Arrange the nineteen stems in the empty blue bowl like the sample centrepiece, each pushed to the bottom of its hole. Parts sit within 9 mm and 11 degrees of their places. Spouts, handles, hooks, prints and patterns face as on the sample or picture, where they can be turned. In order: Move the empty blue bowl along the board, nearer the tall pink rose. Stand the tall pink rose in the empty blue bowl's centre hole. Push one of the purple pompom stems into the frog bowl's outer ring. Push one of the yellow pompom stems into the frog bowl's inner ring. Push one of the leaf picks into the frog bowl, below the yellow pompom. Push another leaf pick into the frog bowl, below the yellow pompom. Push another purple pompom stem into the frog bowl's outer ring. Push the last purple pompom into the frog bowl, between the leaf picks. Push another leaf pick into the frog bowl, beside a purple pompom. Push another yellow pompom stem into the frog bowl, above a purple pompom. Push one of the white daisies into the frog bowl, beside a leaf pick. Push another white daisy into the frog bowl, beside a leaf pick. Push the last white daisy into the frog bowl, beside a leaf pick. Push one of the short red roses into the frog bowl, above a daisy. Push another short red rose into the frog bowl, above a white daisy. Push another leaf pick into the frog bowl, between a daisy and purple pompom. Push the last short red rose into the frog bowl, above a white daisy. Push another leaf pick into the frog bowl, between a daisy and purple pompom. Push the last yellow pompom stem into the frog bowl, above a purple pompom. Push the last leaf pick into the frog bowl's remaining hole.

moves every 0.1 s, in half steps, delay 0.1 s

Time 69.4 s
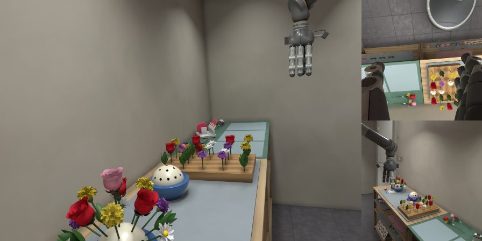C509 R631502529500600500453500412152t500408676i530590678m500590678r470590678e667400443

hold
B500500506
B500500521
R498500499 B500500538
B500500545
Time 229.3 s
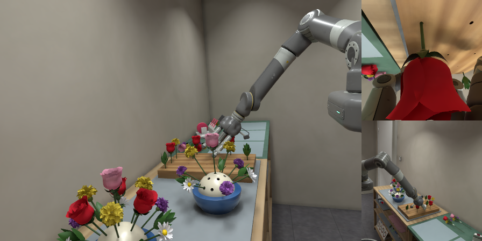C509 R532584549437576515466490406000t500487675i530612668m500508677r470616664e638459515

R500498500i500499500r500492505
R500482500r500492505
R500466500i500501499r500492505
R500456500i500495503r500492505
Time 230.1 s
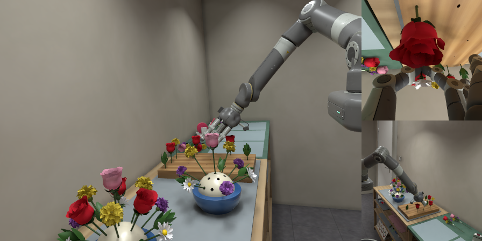C509 R532573548439578513463487408000t500487675i530602673m500508677r470599675e635447510

R476478431467530475500
R476484431466534472500e381436429
R475488432467534470500e397456436
R478492434469536467500i500498501r500499500e407474442
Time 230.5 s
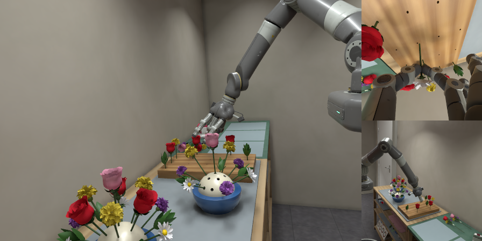C509 R526567531457590504438474426000t500487675i530598675m500508677r470598675e608429493

R478494434471540466500e411484444
R479496432474542465500
R477498433475540463500r500498501
R477500433475542461500
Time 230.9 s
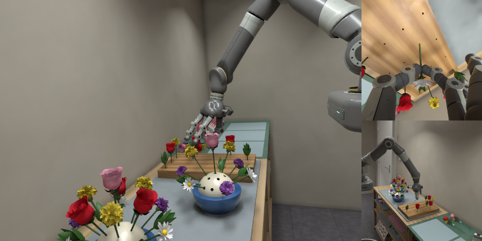C509 R523566518477597494416477450000t500487675i530597676m500508677r470597676e594426484

R478502434481542459500
R478504434483542458500
R477506431486540457500
R478508430489540456500
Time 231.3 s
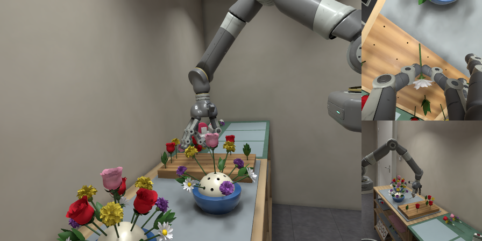C509 R518566501506598480401503487000t500487675i530597676m500508677r470595677e572433473

R479508428490540457500
R479512423495538456500
R480516420497536457500
R485518428499530462500
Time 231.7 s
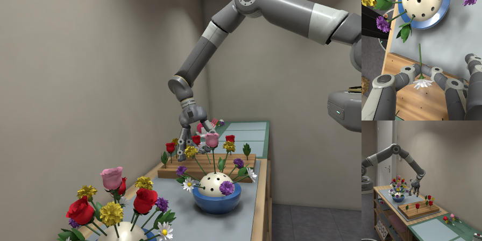C509 R514568487528592471406532512000t500487675i530597676m500508677r470595677e561442468

R493518447499520473500
R496514468497512486500
R500506489
R501500498500500500500
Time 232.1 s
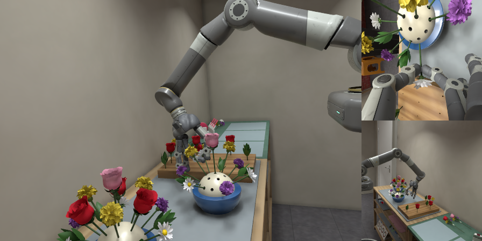C509 R512572474541584464419551527000t500487675i530597676m500508677r470595677e552452463

hold
R500500500500500500500
R503502497
R506506492
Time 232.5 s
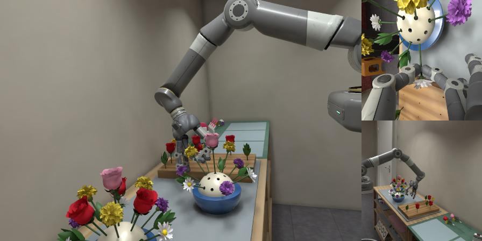C509 R512572474541584464419551527000t500487675i530597676m500508677r470595677e552452463

R506506487
R504506486
R501506487
R502506490
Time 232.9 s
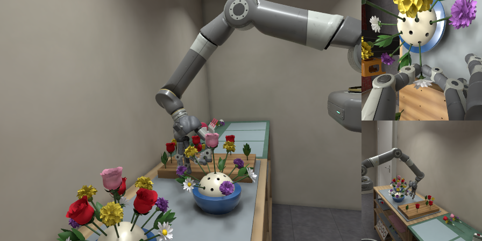C509 R513573471541584464419551527000t500487675i530597676m500508677r470595677e552451462

R502506490
R502506490
R502506486
R502508481
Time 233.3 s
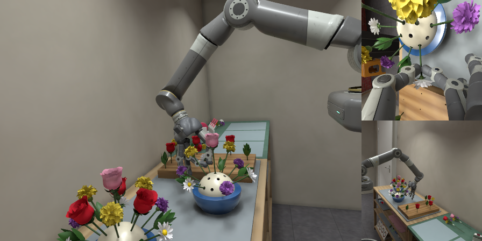C509 R514574470541584464419551527000t500487675i530597676m500508677r470595677e552451461

R502510479
R503512477
R503510477
R503510477
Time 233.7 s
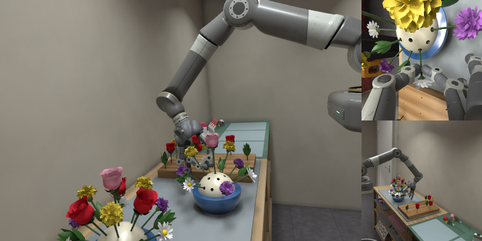C509 R514576466541584464419551528000t500487675i530597676m500508677r470595677e551451460

R503508484
hold
hold
R502502496t500510496m500486494
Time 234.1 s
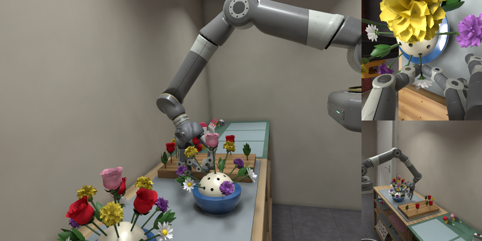C509 R514577464541584464419551527000t500487675i530597676m500509677r470595677e551450459

R502500496t500503499m500496498
Rt500499500m500501500
Rt500497500m500502500
R501502498t500496500m500502500
Rt500495500i500502499m500504500r500502499
Rt500490501i500514492m500512500r500516491
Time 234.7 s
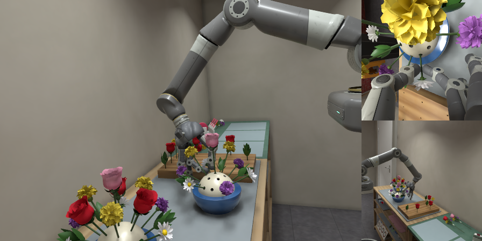C509 R515577464541584464419551527004t500484675i530597676m500512678r470595677e551451459

Rt500492501i500520487m500510500r500517491
Ri500520486r500516490
Rt500497500i500515489r500514490
Ri500509493m500501500r500511491
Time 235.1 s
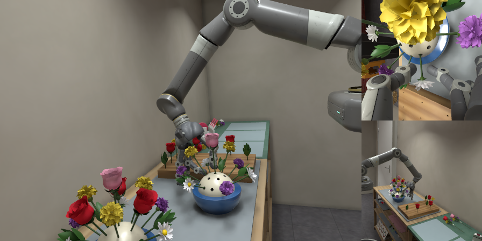C509 R515577464541584464419551527022t500476676i530617663m500522678r470613667e551451459

R498496499i500505496r500509492
R491482500r500505495
R481464503r500504497
R478448506
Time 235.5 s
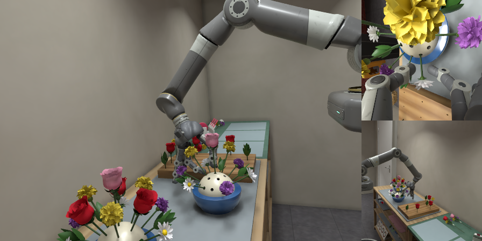C509 R514576464541584464419551527024t500475676i530624657m500522678r470622658e551450459

R482434507503500503500
R497416518508500508500
R511398529512500512500
R523388536514500517500
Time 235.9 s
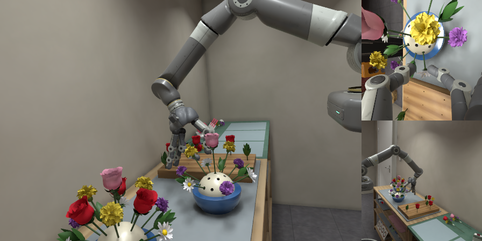C509 R511558467537587468417546530024t500475676i530624657m500522678r470625657e559436456

R530386541515500520500
R530388546516500518500
R530390546516498518500
R529394543515498515500
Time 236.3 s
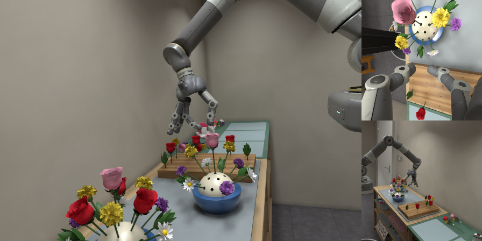C509 R517533477523595479411529534024t500475676i530624657m500522678r470625657e578416450

R528402541514500513500
R521424533511500509500
R510450522507500505500
R504476511
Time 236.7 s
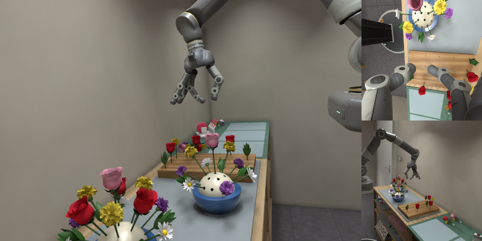C509 R522514485513598488408516536024t500475676i530624657m500522678r470625657e591407445

hold
R500500500
hold
Rt500499501m500501501
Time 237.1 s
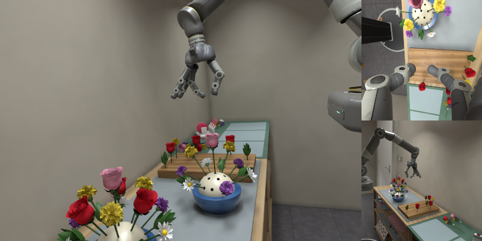C509 R522512486513599489408516536024t500475676i530624657m500522678r470625657e591407445

Rt500485504m500515504r500499501
Rt500454504i500498501m500540504r500499500
Rt500426492i500500499m500564496r500497502
Rt500424480i500497501m500579479r500495502
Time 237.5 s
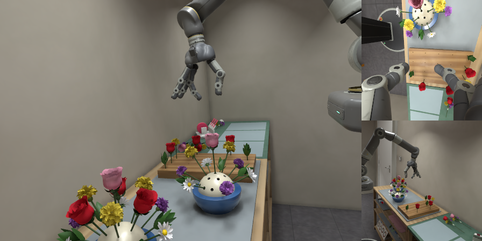C509 R522512486513598489408517536099t500438681i530623658m500560682r470621660e591407445

Rt500446478i500496502
Rt500469481i500496502m500532483
Rt500485489m500512492
hold
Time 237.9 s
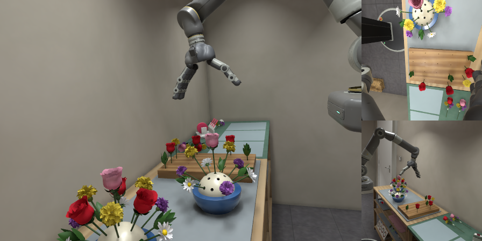C509 R522512486513598489408517536152t500384659i530618660m500617661r470618660e591407445

hold
hold
R499496502t500504505i500495503m500495503r500495503
R498492504t500512510i500487508m500487508r500487508
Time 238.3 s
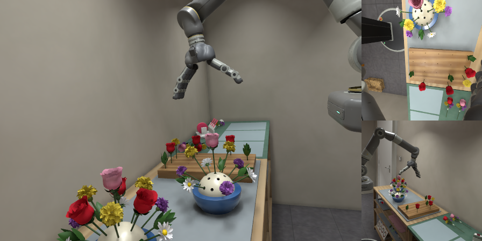C509 R522512486513598489408517536152t500381657i530617661m500618661r470618660e591407445

R497494512502500501500t500514511i500487508m500487508r500487508
R497498518504502500500t500516511i500489507m500489507r500489507
R496502524505502498500t500513509i500488509m500488509r500488509
R495508531505502498500t500511508i500489508m500489508r500489508
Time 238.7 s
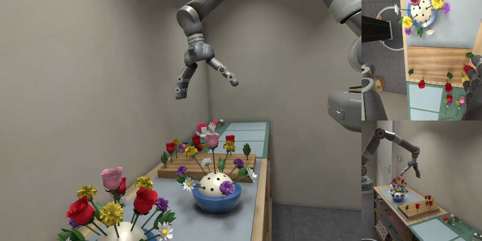C509 R522511489513599491409516537152t500395668i530604669m500604669r470605669e590407446

R494514534507502499500t500510506i500489507m500489507r500488507
R492516538507502499500t500513505i500486505m500486505r500486505
R492520538508502497500t500513503i500487503m500487503r500487503
R493522541510502498500t500507501i500489501m500489501r500490501
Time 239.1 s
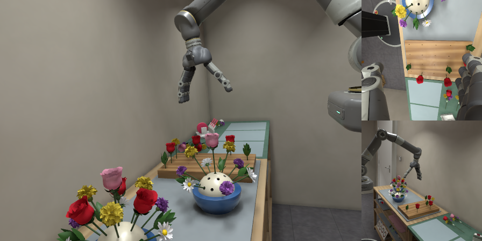C509 R520515498516599496410516540152t500411676i530586678m500586678r470587678e585411449

R493524541512502498500t500499500i500488500m500488500r500488500
R493522541512502497500t500495500i500489500m500489500r500488500
R491524540512504497500t500504500i500489500m500489500r500488500
R492526538512504498500t500512500i500489500m500489500r500488500
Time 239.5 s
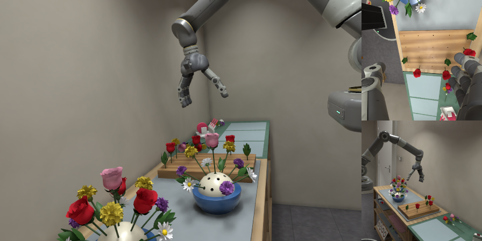C509 R518520507518598504411515543139t500410676i530572678m500572678r470572678e580415451

R492526538512502498500i500489500m500489500r500488500
R492524538514502497500t500510499i500489500m500489500r500488500
R492526538514504497500t500510499i500489500m500489500r500488500
R492528538514502497500t500511500i500489500m500488500r500488500
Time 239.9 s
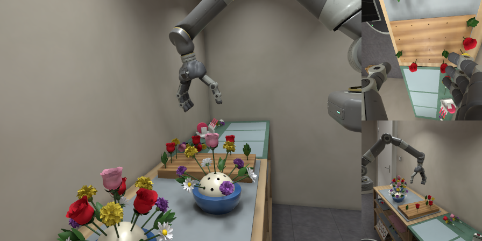C509 R517525515520597512412513546114t500423676i530560678m500561678r470559678e576418452

R494528539514502497500t500512500i500489500m500488500r500488500
R495528537512504497500t500512500i500488500m500488500r500488500
R491526535512504498500t500513500i500488500m500489500r500495500
R490528537513502499500t500512500i500495500m500495500r500495500
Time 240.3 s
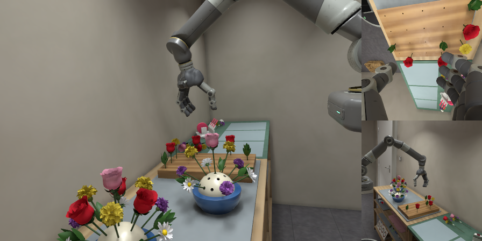C509 R515532525523595521414510550083t500438676i530545678m500545678r470544678e569424455

R493528536514502497500t500512500i500496500m500496500r500496500
R493528536514502497500t500511500
R493530536513502499500t500511500
R495530537513502499500t500501500i500498500m500498500r500498500
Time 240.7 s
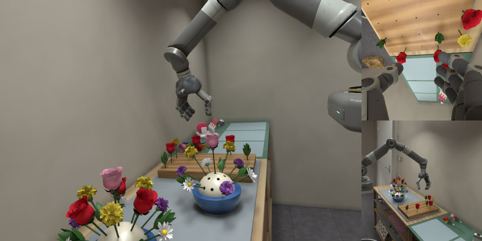C509 R513539533525592530415506553067t500451676i530541678m500541678r470541678e564430456

R495530537513502499500t500505499i500496499m500496499r500496499
R494530534512502498500t500501500i500499500m500499500r500499500
R492530534512502498500t500507499i500497500m500497500r500498500
R494532534512502498500t500503500i500501500m500502500r500502500
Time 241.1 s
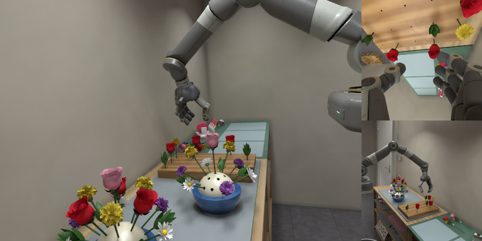C509 R512545541527589537416503555061t500454676i530539678m500539678r470539678e558438457

R494532534512502498500t500504500i500499500m500499500r500499500
R494532534512502498500t500501500i500502500m500502500r500502500
R493532532511502500500
R494532528509502500500
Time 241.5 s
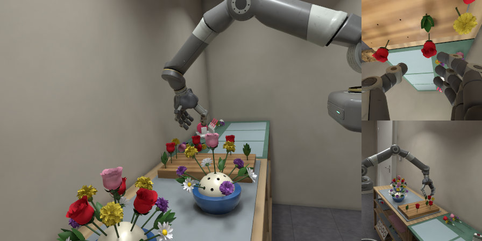C509 R511553549529585544418499557059t500457676i530540678m500540678r470540678e554446459

R496528524509502500500
R496526520506500501500
R498522514504500500500
R499518513504500500500
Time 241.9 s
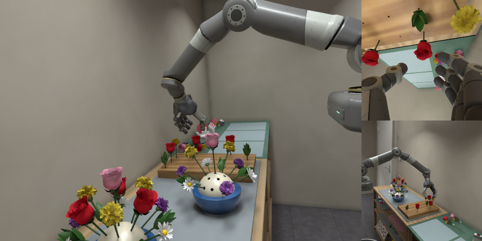C509 R510558554530583547418497558059t500457676i530540678m500540678r470540678e551453461

R497514507
R499512502502500501500
hold
hold
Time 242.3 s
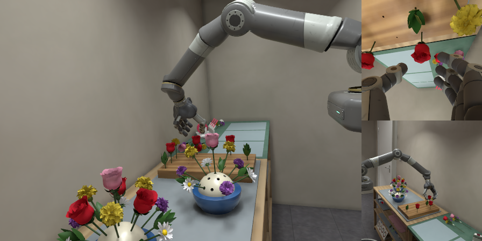C509 R510561555530582549418496558059t500457676i530540678m500540678r470540678e550455461

hold
R502516501
R502530501
R502534501
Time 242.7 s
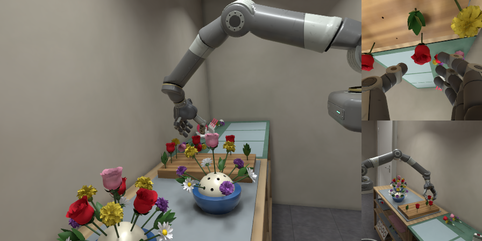C509 R510564555530582549418496557059t500457676i530540678m500540678r470540678e549456462

R500530500
R501526498t500504500i500498500m500498500r500498500
R500524500t500503500i500497500m500497500r500497500
R500516500t500505500i500495500m500495500r500495500
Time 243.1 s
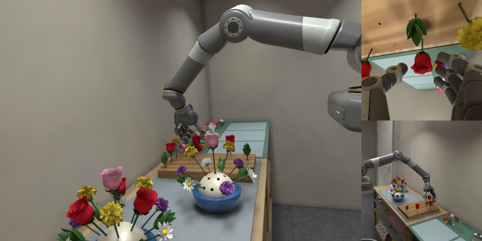C509 R510570555530582549418496557056t500459676i530539678m500539678r470539678e548460462

Rt500505500i500495500m500495500r500495500
Rt500505500i500495500m500495500r500495500
Rt500505500i500495500m500495500r500495500
Rt500505500i500495500m500495500r500495500
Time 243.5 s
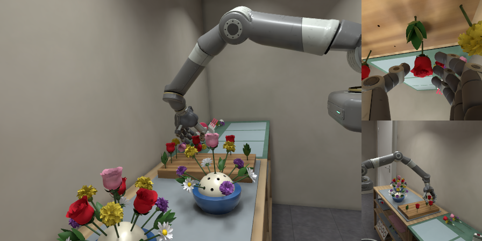C509 R510571555530582549418496557046t500464676i530533678m500533678r470533678e548460462

Rt500505500i500495500m500499500r500495500
Rt500499500i500495500r500495500
Rt500499500i500495500r500495500
Ri500495500m500499500r500495500
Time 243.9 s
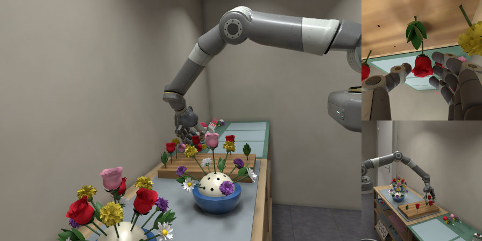C509 R510571555530582549418496557045t500465676i530528678m500534678r470528678e548460462

Ri500495500r500496500
Ri500495500r500496500
Ri500495500r500496500
Ri500495500r500496500
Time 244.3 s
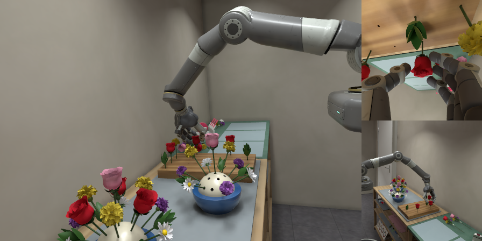C509 R510571555530582549418496557045t500465676i530521678m500533678r470522678e548460462

Ri500495500r500496500
Ri500495500r500496500
Ri500495500r500496500
Ri500495500r500496500
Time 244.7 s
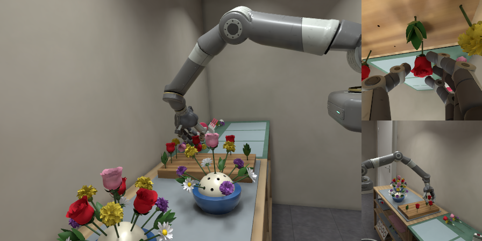C509 R510571555530582549418496557045t500465676i530516678m500533678r470518678e548460462

Ri500495500r500495500
Ri500495500r500495500
Ri500495500r500495500
Ri500495500r500495500
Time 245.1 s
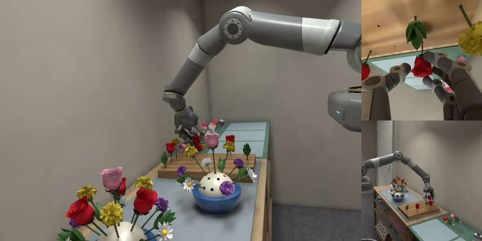C509 R510571555530582549418496557045t500465676i530510678m500533678r470513678e548460462

Rr500495500
Rt500502500i500499500m500499500r500499500
Rt500505499i500499499m500497499r500499499
Rt500506498i500498498m500496499
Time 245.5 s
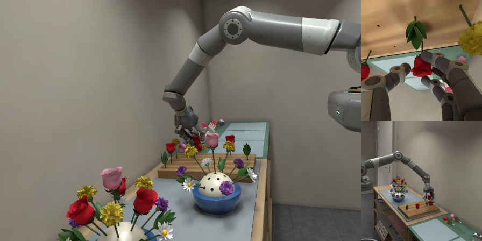C509 R510571555530582549418496557044t500465676i530507678m500533678r470510678e548460462

R500498500t500506498r500498498
R500484500t500506498i500498499m500496499r500497498
R500468500t500507499m500495499r500496499
R500458500t500506499
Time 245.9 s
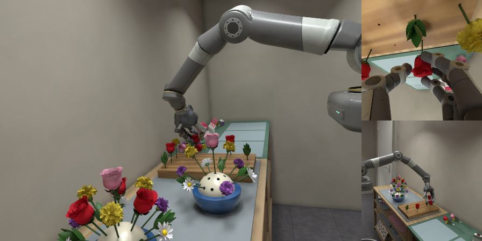C509 R510567555530582549418495557041t500468675i530506677m500532678r470509677e549458462

R501454498t500506499i500498500m500494499
R501452498498500499500t500506499i500497500
R501448498496500498500i500497499m500494499r500497499
R501436494492500499500t500507498i500497499m500493498
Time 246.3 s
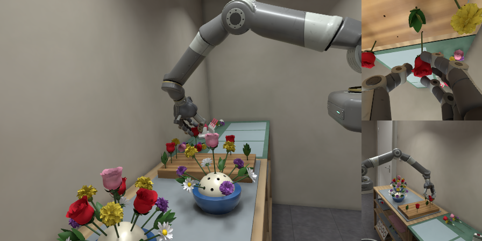C509 R510557555530583548418496557039t500469675i530505677m500531678r470508677e551452461

R501422483488500497500
R502408460484498497500i500497499r500497499
R504406436480498496500t500508498m500493498
R504420415478498495500t500509498i500496499r500496499
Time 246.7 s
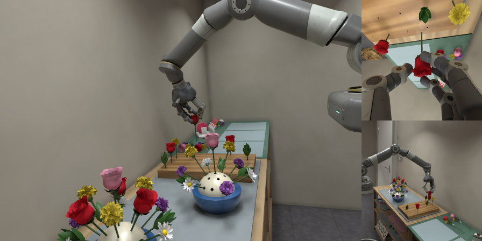C509 R510540548530586540417503556038t500469675i530505677m500531678r470508677e555443460

R504442399476498496500t500510498m500492499
R505464389476498496500m500492498
R505480382476498496500i500495498r500496498
R505494378476498496500
